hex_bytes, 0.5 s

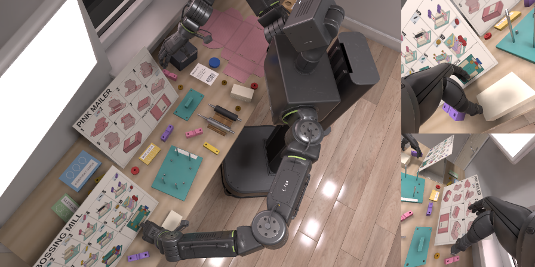R -70 850 639, 0 100 0, -88 0 -47, 81, tips 13 -10 103, 18 89 104, 3 90 105, -11 90 102, -24 88 86. L -139 1104 71, 0 100 0, 88 0 -47, 66, tips 13 0 104, 20 -79 105, 5 -78 105, -8 -34 55, -17 -33 50. Base. Camera 1178, 2 92 38, 100 -2 0

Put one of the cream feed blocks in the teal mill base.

8027FA7FD8008008000008008008008008008008008008008008008008008008009D295781B8197F688F2E2800800800800800800800800800800800800800800800800800800
